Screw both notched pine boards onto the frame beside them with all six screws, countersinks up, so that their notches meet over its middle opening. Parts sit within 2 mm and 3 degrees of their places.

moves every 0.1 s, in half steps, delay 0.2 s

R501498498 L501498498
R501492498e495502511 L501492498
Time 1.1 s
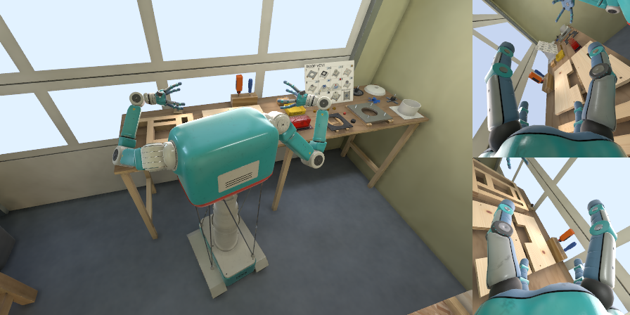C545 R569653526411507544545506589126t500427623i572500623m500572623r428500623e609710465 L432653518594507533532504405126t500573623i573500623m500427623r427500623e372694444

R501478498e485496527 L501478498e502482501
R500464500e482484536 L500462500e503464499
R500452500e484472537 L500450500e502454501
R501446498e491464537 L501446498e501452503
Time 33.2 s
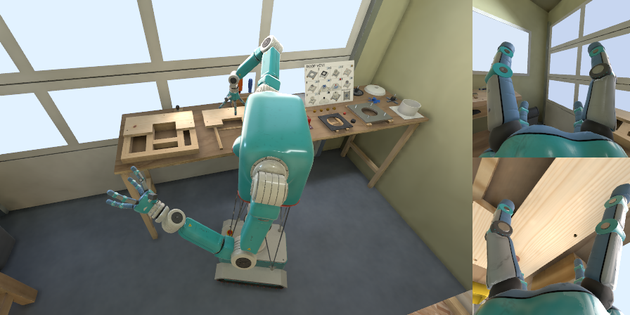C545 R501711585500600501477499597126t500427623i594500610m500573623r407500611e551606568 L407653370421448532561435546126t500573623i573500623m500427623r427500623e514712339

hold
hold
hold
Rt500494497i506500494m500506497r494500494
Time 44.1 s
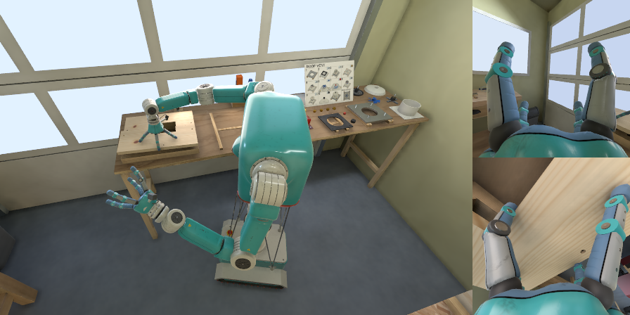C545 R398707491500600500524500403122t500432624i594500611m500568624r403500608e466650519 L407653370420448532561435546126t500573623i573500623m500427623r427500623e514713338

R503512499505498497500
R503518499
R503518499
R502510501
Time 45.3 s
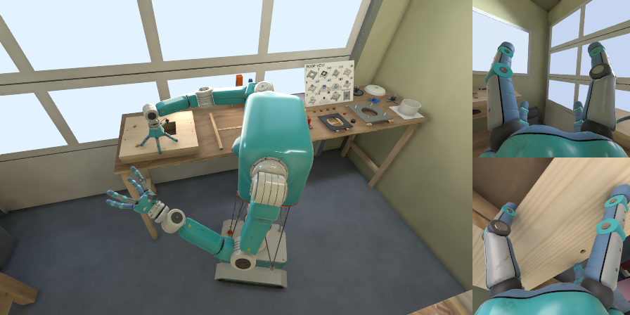C545 R398714491502600502525501403122t500432624i594500611m500568623r403500608e465652516 L407653370420448532561435546126t500573623i573500623m500427623r427500623e514713338

R501494503
R502496501
R502498501
R502500501
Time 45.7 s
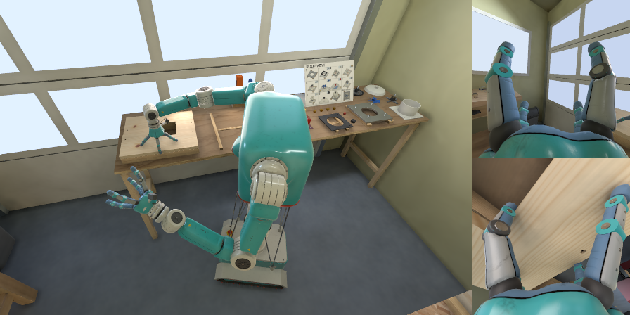C545 R398714491502600502525501403122t500432624i594500611m500568623r403500608e465652516 L407653370420448532561435546126t500573623i573500623m500427623r427500623e514713338

R502500501
hold
hold
R503496499
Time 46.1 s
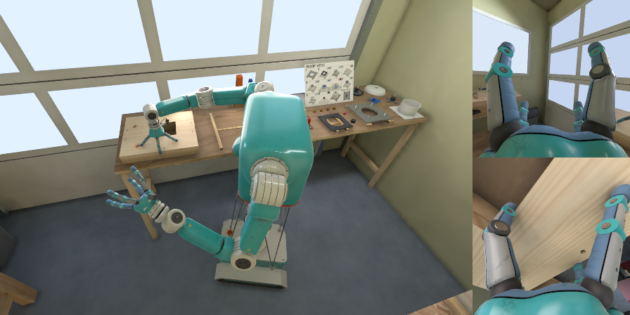C545 R398714491502600502525501403122t500432624i594500610m500568623r403500608e465652516 L407653370421448532561435546126t500573623i573500623m500427623r427500623e514713338

R503492499
R503490499
R504488499
R503490499
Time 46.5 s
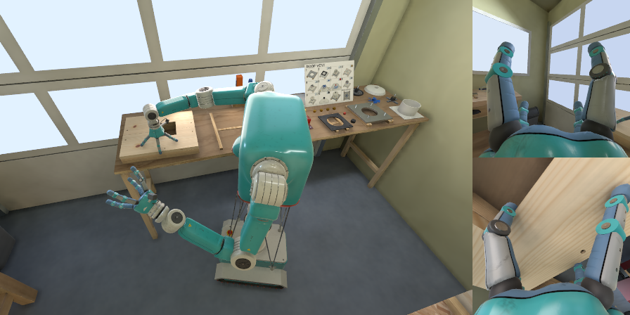C545 R398714491502600502525501403122t500432624i594500611m500568623r403500608e465652516 L407653370420448532561435546126t500573623i573500623m500427623r427500623e514713338

R502494501
R502498501
R503498499
R503498499
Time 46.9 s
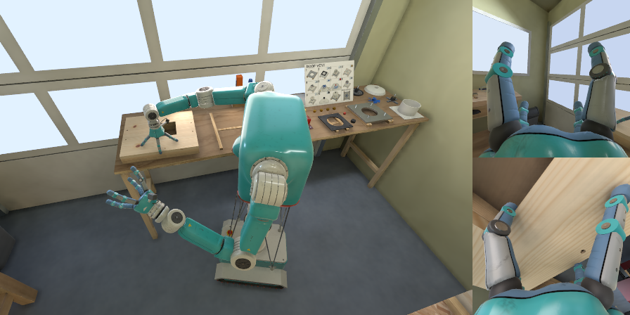C545 R398714491502600502525501403122t500432624i594500611m500568623r403500608e465652517 L407653370420448532561435546126t500573623i573500623m500427623r427500623e514713338

hold
hold
Rt500491498m500496502
Rt500487495m500513494
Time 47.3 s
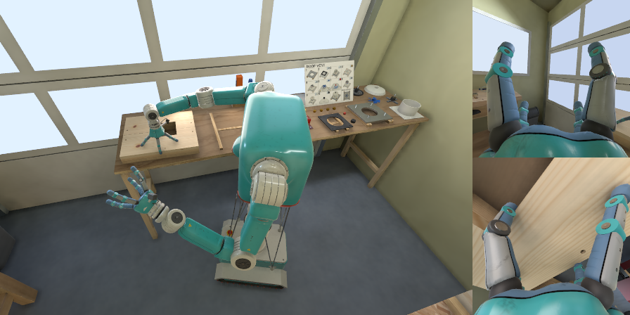C545 R398714491502600502525501403122t500432624i594500611m500568623r403500608e465652516 L407653370421448532561435546126t500573623i573500623m500427623r427500623e514713338

Rt500486495m500516493
Rt500487493m500517491
Rt500494497i495500504m500508496r503500502
Rt500499500m500501500
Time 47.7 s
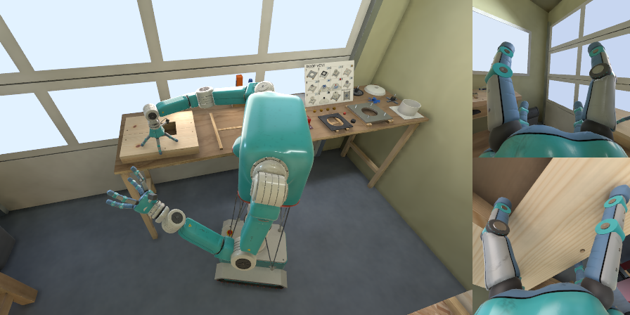C545 R398714491501600502525502403126t500422620i593500612m500576621r404500609e465652516 L408653370421448531561435546126t500573623i573500623m500427623r427500623e514713338

Rt500503502i496500503m500496503r502500502
hold
hold
R500498500498500499500i498500502m500500501r501500501
